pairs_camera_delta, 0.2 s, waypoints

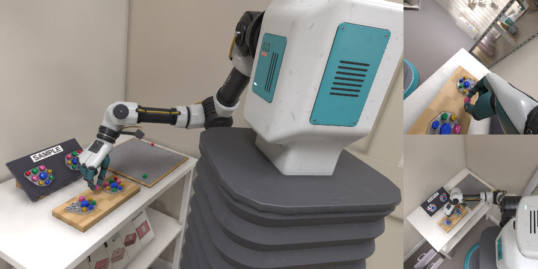R -324 153 889, -15 91 38, -41 30 -86, 3, tips 15 34 123, 16 60 125, 7 45 62, -10 43 56, -22 42 51. Base. Camera 591, 15 -91 -38

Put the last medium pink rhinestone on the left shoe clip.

position x=-14 y=+12 z=-34 rotation rx=+2.9 ry=-19.0 rz=-8.5 grip=-3 thumb thumb_x=+1 thumb_y=+10 thumb_z=-3 index index_x=+1 index_y=-9 index_z=-3 middle middle_x=+0 middle_y=-1 middle_z=+1 ring ring_x=+0 ring_y=+0 ring_z=+0 little little_x=+1 little_y=+0 little_z=+0 | base forward=+0 left=+0 turn_left=+0.0
